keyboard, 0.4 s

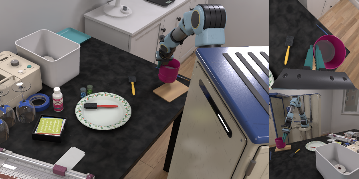R 211 906 1373, -2 86 51, 99 -5 11, 7. Camera 1032, 5 62 79, 100 -8 0

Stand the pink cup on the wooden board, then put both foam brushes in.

> d22 f24 s34 e1 l1 x7
